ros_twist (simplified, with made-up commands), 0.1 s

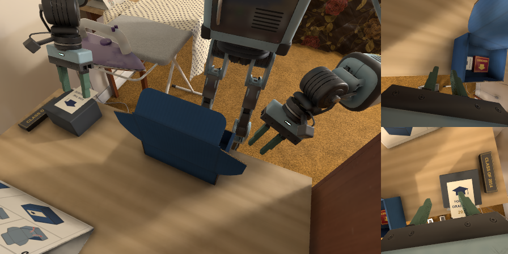R 500 -412 139, 34 3 -94, -8 -99 -6, 65. L 466 133 92, 31 -38 -87, -19 -92 34, 30. Base. Camera 838 43 565, -60 -17 -78, -33 94 4

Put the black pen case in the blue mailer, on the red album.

right_twist: {linear: {x: 0.019, y: -0.225, z: -0.033}, angular: {x: 0.08, y: 0.06, z: 0.04}}
right_gripper: {position: 0.065}
left_twist: {linear: {x: 0.000, y: 0.000, z: 0.000}, angular: {x: 0.00, y: 0.00, z: 0.00}}
left_gripper: {position: 0.030}
cmd_vel: {linear: {x: 0.000, y: 0.000}, angular: {z: 0.00}}
